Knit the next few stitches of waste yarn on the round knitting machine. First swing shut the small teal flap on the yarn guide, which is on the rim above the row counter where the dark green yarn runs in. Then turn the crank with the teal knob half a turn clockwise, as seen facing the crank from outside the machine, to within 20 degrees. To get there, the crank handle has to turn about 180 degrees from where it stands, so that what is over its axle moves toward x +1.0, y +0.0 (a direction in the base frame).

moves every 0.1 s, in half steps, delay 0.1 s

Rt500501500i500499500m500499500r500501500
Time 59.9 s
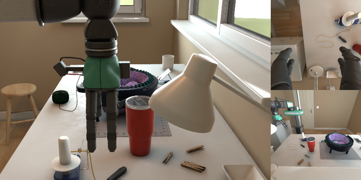C520 R485573388500600500497500600126t518426647i518574647m482574647r482426647e461511383

R496500506502504499500t500509500i500491500m500491500r500509500
R489500517504508499500t500512500i500488500m500488500r500512500
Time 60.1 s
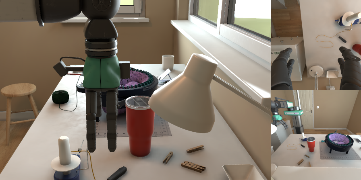C520 R485573388500600500498500600126t518429647i518571647m482571647r482429647e460511383

R485500540509512496500t500511500i500489500m500489500r500511500
R483498568518518496500t500508499i500490499m500490499r500510499
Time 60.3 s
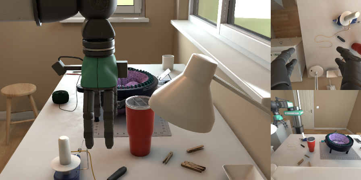C520 R483573392501600503502497600108t518438647i518562647m482562647r482438647e458511385

R486494593527520492500t500506500i500489500m500489500r500511500
R492490610535520491500t500505500i500489500m500489500r500511500
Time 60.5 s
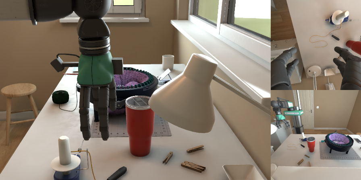C520 R482572403505599513510487599097t518442647i518556647m482556647r482444647e454511388

R497482617537518490500t500506500i500488500m500488500r500512500
R499476618538516492500t500507500i500489500m500489500r500511500
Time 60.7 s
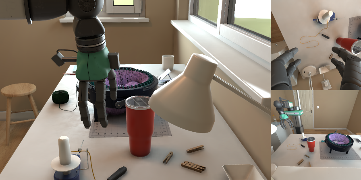C520 R481570416509596525516473595087t518445647i518549647m482549647r482451647e451511393

R499472618540516492500t500508500i500489500m500489500r500511500
R499468616540516493500t500508500i500488500m500488500r500512500
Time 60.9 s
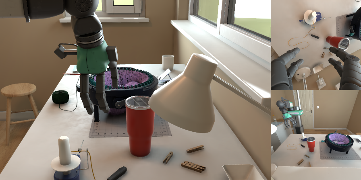C520 R481567429514591538520460589076t518450647i518542647m482542647r482458647e449511397

R496464615537516497500t500509500i500490500m500490500r500510500
R494462615535516497500t500509500i500495500m500495500r500505500
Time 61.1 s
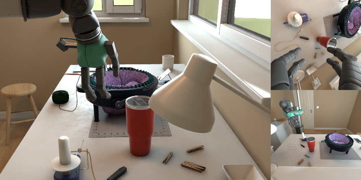C520 R481563442518585549525447581064t518456647i518535647m482535647r482465647e447511402

R486468616529518502500t500510500i500497500m500497500r500503500
R475480616522520509500t500503500i500493499m500493499r500507499
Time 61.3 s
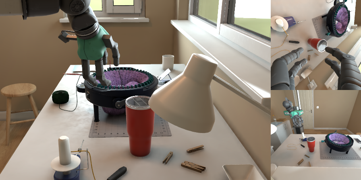C520 R479560455521579557531439573056t518462647i518534647m482534647r482466647e444511409

R470488618516522513500t500513497i500477494m500477494r500523494
R468494619510522515500t500503499i500497499m500497499r500503499
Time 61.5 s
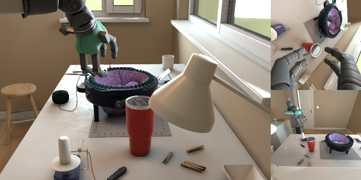C520 R476559468522577560540437566044t518465646i518526645m482526645r482474645e441511419

R468498619506522517500t500513498i500489497m500489497r500511497
R470498618507522519500t500498502i500512503m500512503r500488503
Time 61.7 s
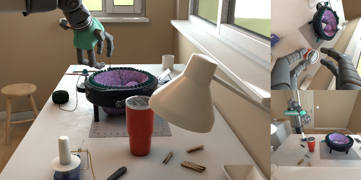C520 R472558482523577560549438561036t518470645i518522644m482522644r482478644e438511430

R471498618507522519500
R472498619506520517500t500495501
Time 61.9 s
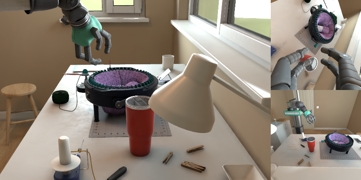C520 R469558495522577560559440555041t518470647i518527646m482527646r482473646e436511442

R472498619506520517500t500498500
R475498621506522517500
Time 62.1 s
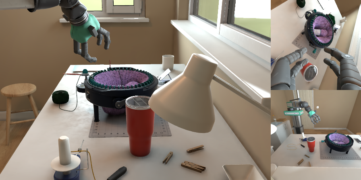C520 R466558508522577560566443548047t518468647i518531647m482531647r482469647e434511454

R477498620506522517500
R479498621506520517500
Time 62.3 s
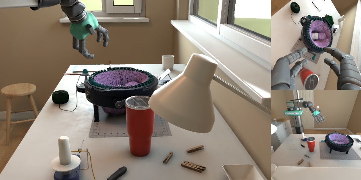C520 R463558521523577560574446541047t518468647i518531647m482531647r482468647e432511466

R478498619506520517500
R478498619507522519500
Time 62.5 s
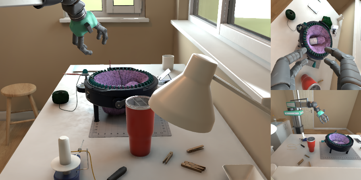C520 R461558535522577560580450534047t518468647i518532647m482532647r482468647e431511479

R479498621507524519500
R482500622507524519500
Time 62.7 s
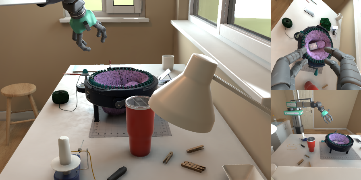C520 R458558548522577560586456525047t518468647i518532647m482532647r482468647e430511491

R482500622508524521500
R481498620510526520500
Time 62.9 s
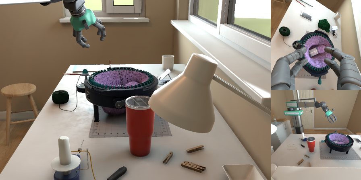C520 R456558562522577560591462516047t518468647i518532647m482532647r482468647e429511504

R482498607510526520500
R485500587507522519500
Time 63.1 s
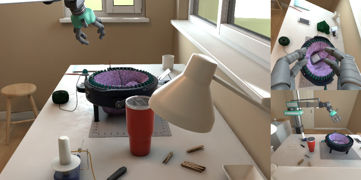C520 R455558572522577560594467508047t518468647i518532647m482532647r482468647e428511510

R491500561505516513500
R493500539504512509500
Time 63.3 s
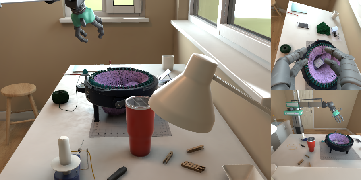C520 R453558581522577560596474498047t518468647i518532647m482532647r482468647e427511523

R494498519
R498498505503502501500
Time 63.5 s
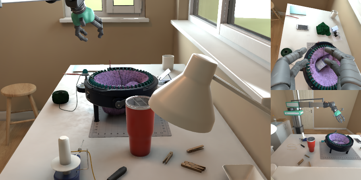C520 R453558584522577560597476495047t518468647i518532647m482532647r482468647e427511525

hold
hold
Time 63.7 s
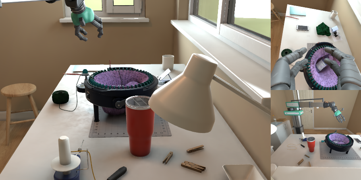C520 R453558584522577560597476495047t518468647i518532647m482532647r482468647e427511525

hold
R500504500
R500516500e501514502
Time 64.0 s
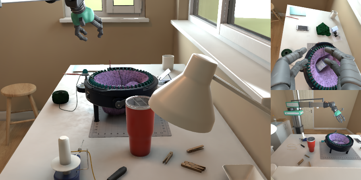C520 R453558584522577560597476495047t518468647i518532647m482532647r482468647e427511525

R501530502e501528502
R501542502e501538502
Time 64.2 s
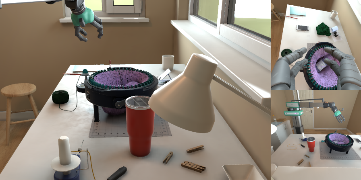C520 R453560584522577560597476495047t518468647i518532647m482532647r482468647e427514525

R500552500e501544504
R500556500e502544506
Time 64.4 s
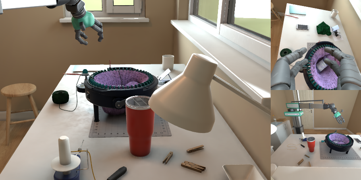C520 R453565584522577560597476495047t518468647i518532647m482532647r482468647e427519525

R500554500e502544506
R500554500e501544504
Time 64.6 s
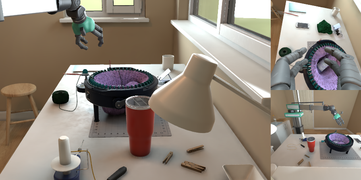C520 R453571584522578559597476495047t518468647i518532647m482532647r482468647e427524526

R499552498e501544502
R500552500e501544502
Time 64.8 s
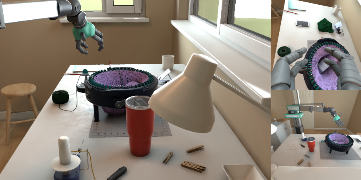C520 R453575584522578559597476495047t518468647i518532647m482532647r482468647e427527526

R500550500e501544502
R500552500e501544502
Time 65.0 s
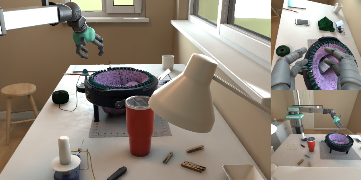C520 R453581584522578559597476495047t518468647i518532647m482532647r482468647e427534526

R500552500e501542502
R500546500e500544500
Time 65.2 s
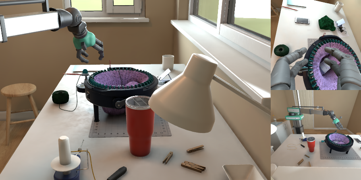C520 R453586584522578559597477495047t518468647i518532647m482532647r482468647e427539526

R500534500e498540494
R500518500e499522496
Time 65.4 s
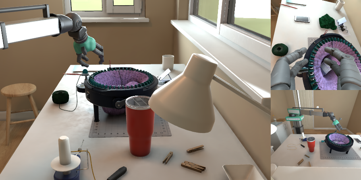C520 R453590584522577560597476495047t518468647i518532647m482532647r482468647e427544525

hold
hold
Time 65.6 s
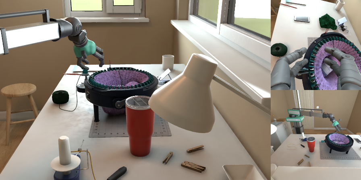C520 R453592584522576560597476495047t518468647i518532647m482532647r482468647e427545525

hold
hold
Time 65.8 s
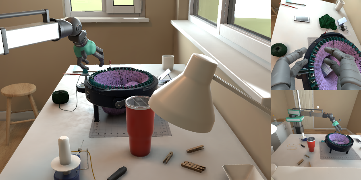C520 R453592584522576560597476495047t518468647i518532647m482532647r482468647e427545525

R495498498
R491496493502502499500
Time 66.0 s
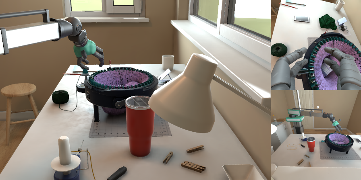C520 R452592584522576561597476495047t518468647i518532647m482532647r482468647e426545525

R491496482
R496496472502500499500
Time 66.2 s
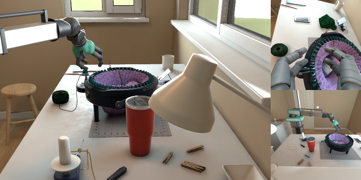C520 R451591583523576561597476494047t518468647i518532647m482532647r482468647e425545524

R501498468
R501500470
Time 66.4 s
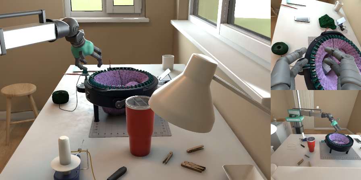C520 R451591579523575562597475494047t518468647i518532647m482532647r482468647e424545519

R500504478498500501500
R501506485494500502500
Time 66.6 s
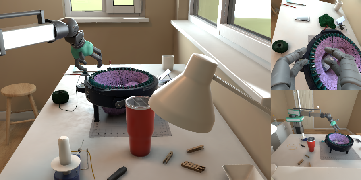C520 R451591576523576561597476494047t518468647i518532647m482532647r482468647e424545517

R501508491493500503500
R501510497494500502500
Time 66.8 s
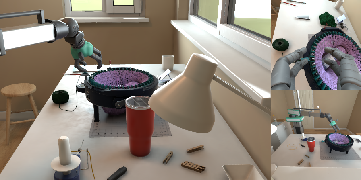C520 R451592575522577559597476495047t518468647i518532647m482532647r482468647e425544517

R503510501494500502500
R503508501494500502500r500499500
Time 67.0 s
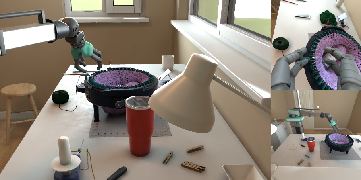C520 R451593575521579558597477495047t518468647i518532647m482532647r482470646e425545518

hold
Rr500497501
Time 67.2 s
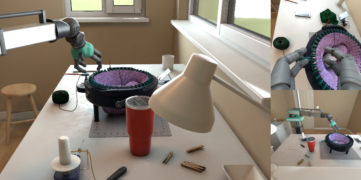C520 R451593575521579557597478495047t518468647i518532647m482532647r482470646e426545518

hold
hold
